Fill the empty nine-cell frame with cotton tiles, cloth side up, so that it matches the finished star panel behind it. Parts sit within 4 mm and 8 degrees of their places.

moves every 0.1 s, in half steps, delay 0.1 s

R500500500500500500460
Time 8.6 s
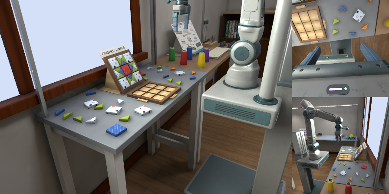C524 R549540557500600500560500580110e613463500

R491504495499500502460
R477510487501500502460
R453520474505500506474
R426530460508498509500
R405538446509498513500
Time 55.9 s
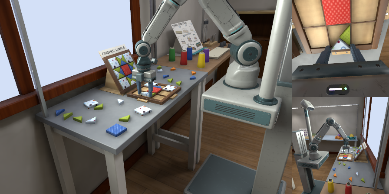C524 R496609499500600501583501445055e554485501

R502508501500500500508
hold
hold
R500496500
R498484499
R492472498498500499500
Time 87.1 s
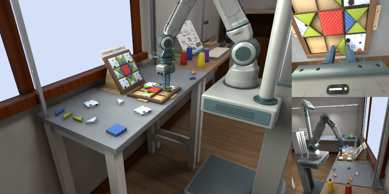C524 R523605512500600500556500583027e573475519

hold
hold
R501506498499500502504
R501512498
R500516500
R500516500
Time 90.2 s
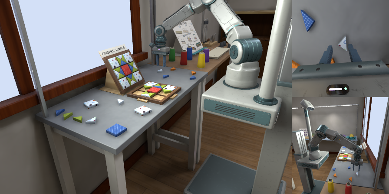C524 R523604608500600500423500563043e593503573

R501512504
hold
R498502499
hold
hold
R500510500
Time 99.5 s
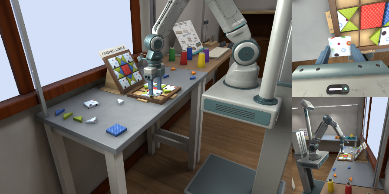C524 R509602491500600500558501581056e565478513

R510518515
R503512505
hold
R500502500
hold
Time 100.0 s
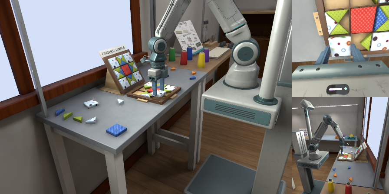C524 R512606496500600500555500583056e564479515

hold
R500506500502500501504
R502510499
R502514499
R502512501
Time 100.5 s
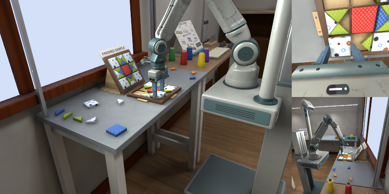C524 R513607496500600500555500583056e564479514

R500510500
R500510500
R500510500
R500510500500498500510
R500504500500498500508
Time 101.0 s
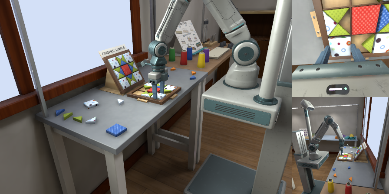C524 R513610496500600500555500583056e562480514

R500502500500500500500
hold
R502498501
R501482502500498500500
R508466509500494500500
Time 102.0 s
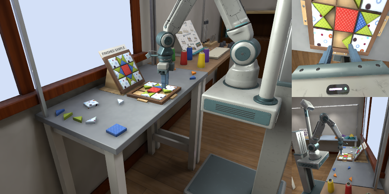C524 R524601509499600501529500596043e575474519

R585498604500438500500e575486543
R585500604500438500500e571490541
R585500604500436500500
R583500603500436500500
R585500604500436500500
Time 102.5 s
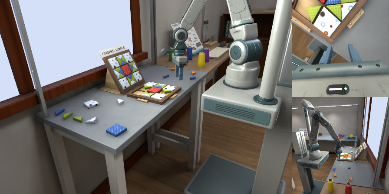C524 R545601535499600500474500597043e594470529

R584502606502438499500
R583502603502438499500
R577506595502442501500
R567512584502450501500
R549520560502464501500
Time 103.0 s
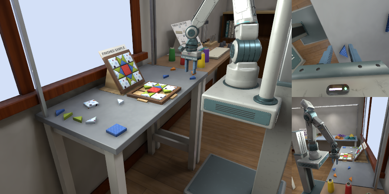C524 R566602560499600500429500570043e611471538

R529524536501478498500
R512520516501490498500
R503514505
R500506500
hold
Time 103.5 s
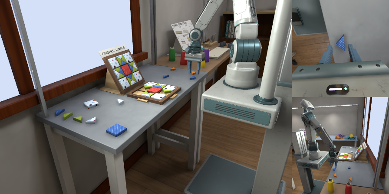C524 R572607567500600500420500560043e615475545

hold
R500512500
R500522500502498501500
R500528500
R501524498
R501518498
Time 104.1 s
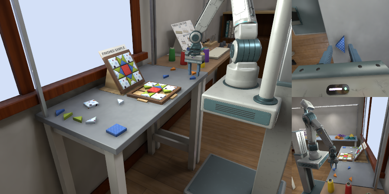C524 R571610567500600501419499559043e613477548

R500508500500500500460
R500502500500500500460
R500500500500500500465
hold
R500498500
R500484500
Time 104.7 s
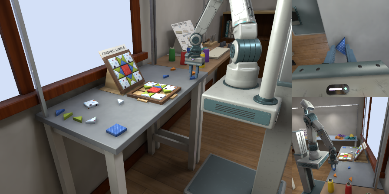C524 R571612567500600501419499559027e612478549

R495468494
R474452474
R452446449
R430458426498498499500e475480457
R416476409e457492475
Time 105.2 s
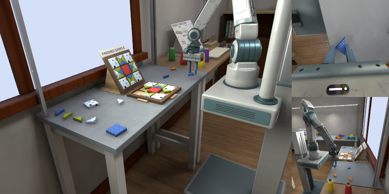C524 R567604562500600501419499559027e612473541

R407492402498496499500e441500489
R406498400e431504493
R406500400e428510496
R407500402499498502500
R407502402
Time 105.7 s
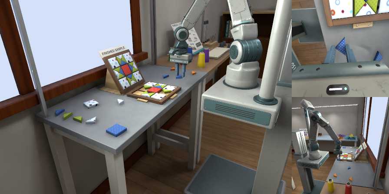C524 R544601538500600501418500557027e597473537

R409504403498496499500
R417506412
R428510425
R449516446
R470520466
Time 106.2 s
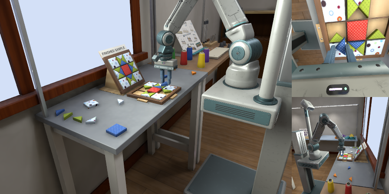C524 R522602515501600500417500556027e577478534

R487516486
R497510497
R500506500
hold
R500500500
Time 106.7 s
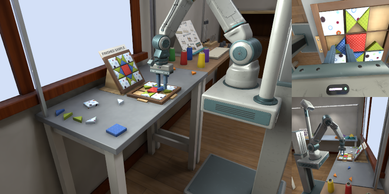C524 R518606511500600500417500556027e571481534

hold
R500500500500498500504
R499502502
R498506501502498501500
R498510501
R500514500
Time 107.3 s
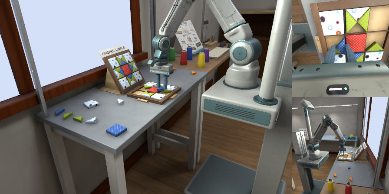C524 R518606511500600500416500555027e571481534

R502512501
R504508499
hold
R502502499500500500510
R500502500500500500508
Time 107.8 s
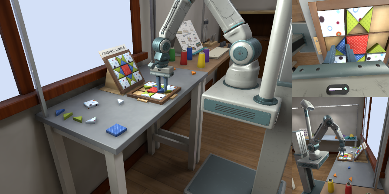C524 R518609511500600501416500554027e569482534

R500500500
R501484502
R502468513
R506462550500504500500e547486524
R509466590498508499508e555490539
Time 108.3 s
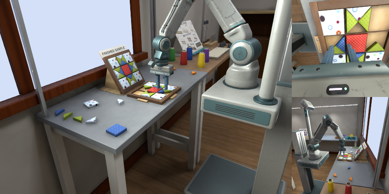C524 R518606512500600501416499554035e571481533

R514476623498510499500e558496546
R515488634500510500500e551502548
R518498639500510500500
R516500640500510500500
R518500640500510500500
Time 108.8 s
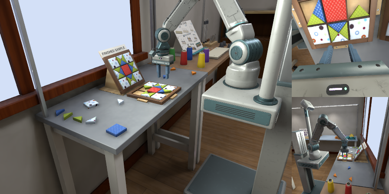C524 R522601541500600500421500561043e584481545

R516502638502510501500
R517508630502510501500
R513514612502510501500
R511520578
R505524547500504500500
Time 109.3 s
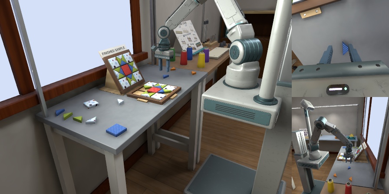C524 R526602574500600500426500568043e591487558

R502520521
R500514508
hold
R501502498
hold
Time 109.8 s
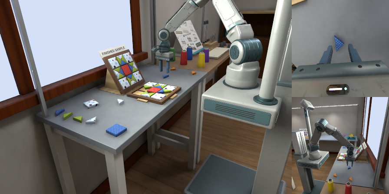C524 R527606580500600500427500569043e591491562

hold
R501512498
R501524498
R501530498
R500524500502500501500
R502516501e496508507
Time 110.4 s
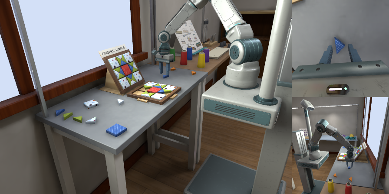C524 R527610580500600500427500569043e590492563

R500508500500500500460e500506508
R500504500500500500460e501504504
R500500500500500500471
R500500500
R500498500
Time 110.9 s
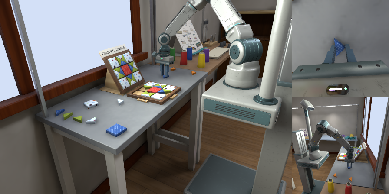C524 R527612580500600501427500569027e589494564

R500486500
R496468493
R484452468500498500500
R470446439500494500500
R454458408500492500500
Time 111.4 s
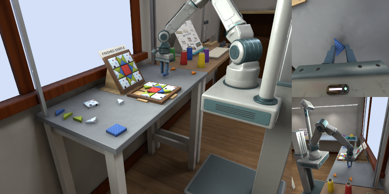C524 R526607578500600500427499569027e590491561

R445476388500490500500
R439490380501488498500
R439496378498488499500
R439500378498490499500e442506471
R441504381498490499500e442510471
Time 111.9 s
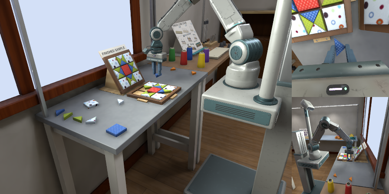C524 R512601551500600501421500562027e580486550

R446508393500490500500e442514471
R454510408500492500500
R468514437499494502500
R482520461
R492518485
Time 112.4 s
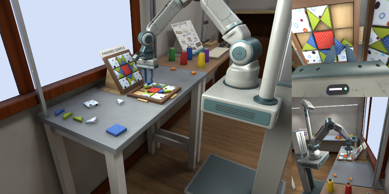C524 R500603526500600501417500556027e566489543

R497510495
R500504500
R500502500
hold
hold
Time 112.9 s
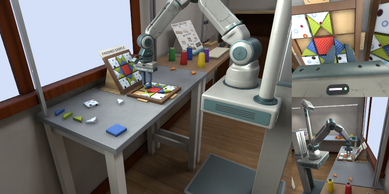C524 R498606524500600500417499555027e563491543

R502502501500500500504
R502506499
R502512499
R501516498
R498512501
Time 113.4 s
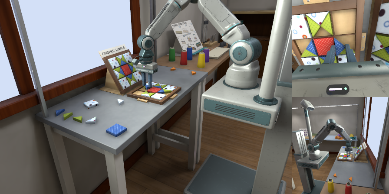C524 R499607524500600500417500556027e563491543

R497508503
R498504501
R500504500500500500510
R500502500500500500508
hold
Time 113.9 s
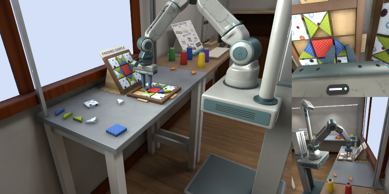C524 R498609524500600500417500555037e561493543

hold
R500498500
R499484498501498498500
R492470491501494498500
R471462471500478500500
R449466448500460500508
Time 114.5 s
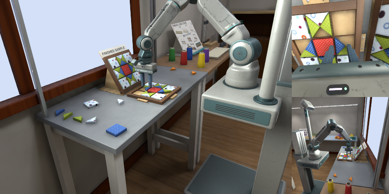C524 R498606523500600500416500554035e562492542

R427476427500446500500
R418488416500438500500
R415498413500434500500
R415504411499434502500e427566473
R425510422499442502500
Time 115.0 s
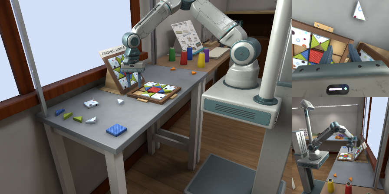C524 R480601506501600501401501510043e549500537

R437514436499452502500
R456520456500466500500
R476524474500480500500
R490520491
R499510498499498502500
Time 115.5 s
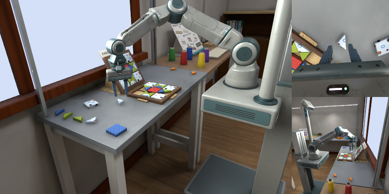C524 R466605491501600501404501473043e536514530

R500504500
hold
hold
hold
R500510500
R500522500
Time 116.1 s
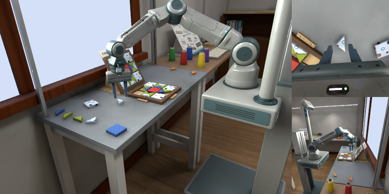C524 R466607491500600500404500472043e536514530

R502528501
R502524501
R500516500
R500508500500502500460
R500502500500502500460
